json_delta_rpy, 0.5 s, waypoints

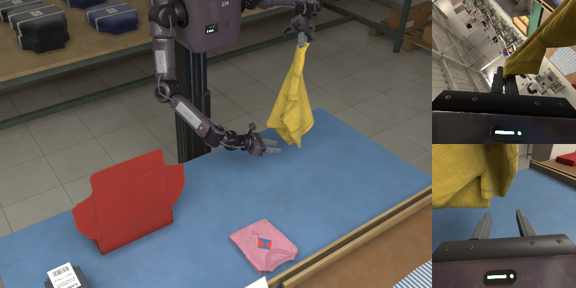R 532 31 149, 35 89 -31, 93 -36 0, 45. L 547 107 597, 73 -64 -24, 26 59 -76, 3. Base. Camera 1726 -1052 1350, -67 44 -60, 55 83 -1

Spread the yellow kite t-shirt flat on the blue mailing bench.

{"right": {"position": {"x": 13.9, "y": 17.3, "z": 4.2}, "rotation": {"roll": -0.1, "pitch": 0.1, "yaw": 5.5}, "grip": 0.38}, "left": {"position": {"x": -0.1, "y": -0.2, "z": 0.2}, "grip": 0.05}}
